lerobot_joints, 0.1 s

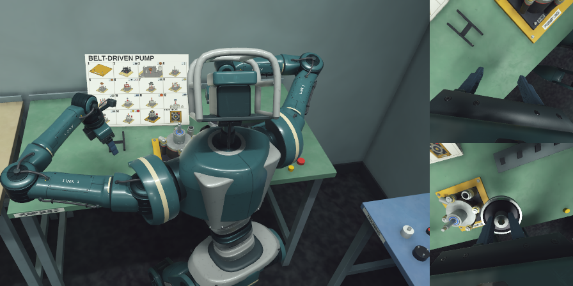R joints 120 56 -103 127 -70 90 93, 342 -202 193, 0 0 -100, -40 -91 1, 30. L joints 96 61 -86 115 -77 84 -26, 418 208 162, 5 -25 -97, -98 -18 0, 75. Torso joints 350. Base. Camera -550 465 1082, 59 -44 -68, -54 -84 7
{"right_j1.pos": 119.7, "right_j2.pos": 55.8, "right_j3.pos": -103.1, "right_j4.pos": 126.8, "right_j5.pos": -69.8, "right_j6.pos": 90.1, "right_j7.pos": 92.8, "right_grip.pos": 27, "left_j1.pos": 95.8, "left_j2.pos": 60.8, "left_j3.pos": -85.8, "left_j4.pos": 114.5, "left_j5.pos": -77.3, "left_j6.pos": 83.8, "left_j7.pos": -25.6, "left_grip.pos": 68, "t1.pos": 350.0, "forward.pos": 0.0, "left.pos": 0.0, "turn_left.pos": 0.0}

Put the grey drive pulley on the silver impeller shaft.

{"right_j1.pos": 119.8, "right_j2.pos": 43.7, "right_j3.pos": -99.6, "right_j4.pos": 118.3, "right_j5.pos": -66.0, "right_j6.pos": 89.7, "right_j7.pos": 89.9, "right_grip.pos": 18, "left_j1.pos": 95.8, "left_j2.pos": 60.9, "left_j3.pos": -85.8, "left_j4.pos": 114.6, "left_j5.pos": -77.3, "left_j6.pos": 83.7, "left_j7.pos": -25.7, "left_grip.pos": 68, "t1.pos": 350.1, "forward.pos": 0.0, "left.pos": 0.0, "turn_left.pos": 0.0}
